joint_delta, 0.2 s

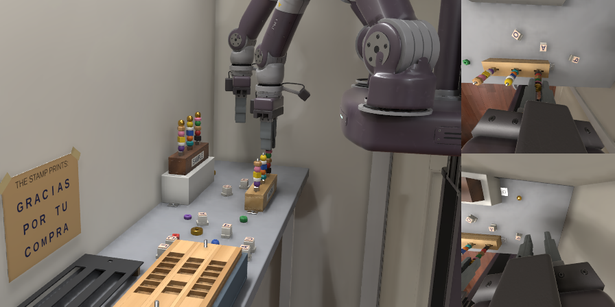R joints 22 28 26 93 0 33 -34, 430 -339 162, 0 0 -100, 21 -98 0, 26. L joints -52 34 31 80 1 35 38, 326 -151 129, -1 0 -100, -22 -98 0, 15. Torso joints 766. Base. Camera 182 1201 424, 17 -96 -23, -98 -18 2

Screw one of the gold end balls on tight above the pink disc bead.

L500499503501500495207496 B500500500
